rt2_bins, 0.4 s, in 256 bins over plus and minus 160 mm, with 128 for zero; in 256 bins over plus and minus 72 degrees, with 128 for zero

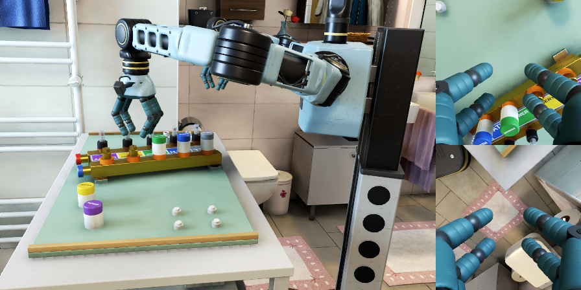R 473 -309 188, 0 0 -100, 96 -28 0, 29, tips 19 -23 131, 19 23 131, -19 22 131, -19 -22 131. L 486 325 175, 0 0 -100, 100 0 0, 30, tips 18 23 131, 19 -23 131, -19 -23 131, -19 24 131. Base. Camera 72 1133 432, 24 -92 -31, -96 -27 4

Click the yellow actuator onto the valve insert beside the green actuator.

0 128 128 128 128 128 128 188 128 128 128 128 128 128 128 128 128 128 128 128 163 175 94 128 129 127 186 128 128 128 128 128 128 128 128 128 128 128 128 128 128 128
